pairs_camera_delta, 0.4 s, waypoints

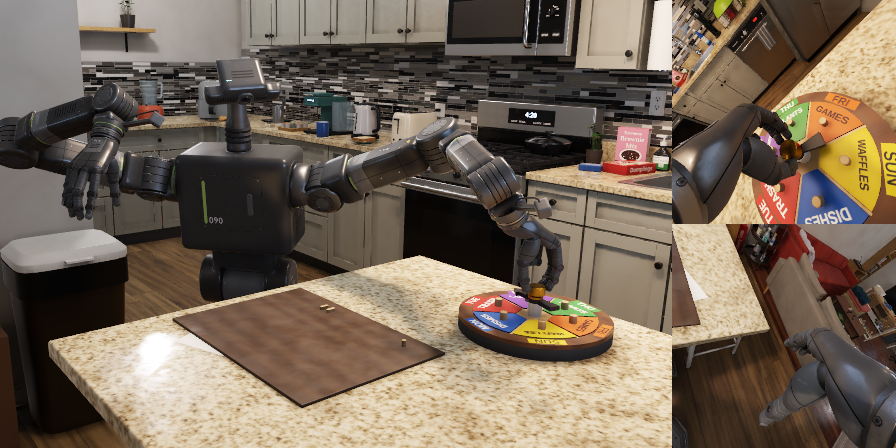R -469 -34 1359, -2 97 24, -20 23 -95, 96, tips 15 -12 123, 21 106 124, 4 106 125, -13 107 122, -28 104 102. L 368 111 1244, -1 97 24, -88 11 -45, 30, tips 15 -24 124, 24 -69 125, 7 -68 125, -10 -40 66, -21 -39 60. Base. Camera 484, 1 -97 -23

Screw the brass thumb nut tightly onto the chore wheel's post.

R: position x=+1 y=+0 z=+0 rotation rx=-0.1 ry=+0.0 rz=-0.1 | L: position x=+0 y=+2 z=-1 rotation rx=-0.1 ry=-17.8 rz=-4.2 grip=-2 thumb thumb_x=+0 thumb_y=+1 thumb_z=+0 index index_x=+0 index_y=+0 index_z=+0 middle middle_x=+0 middle_y=+2 middle_z=+0 ring ring_x=-1 ring_y=+0 ring_z=+0 little little_x=+0 little_y=+0 little_z=+0 | base forward=+0 left=+0 turn_left=+0.0
